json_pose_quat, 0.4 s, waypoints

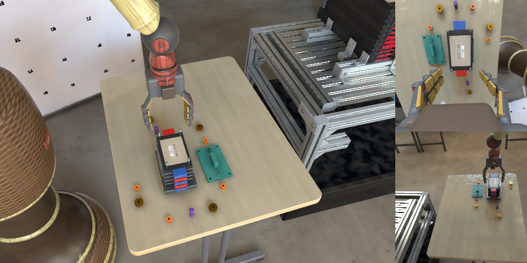R 564 -66 865, 1 0 -100, -100 -7 -1, 98. Camera 512 -713 1538, 14 66 -74, 98 -20 1
{"arm": {"position": [0.564, -0.066, 0.865], "rotation": [0.002, -0.730, 0.683, -0.002], "gripper": 0.098}}

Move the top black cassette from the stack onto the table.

{"arm": {"position": [0.565, -0.066, 0.807]}}
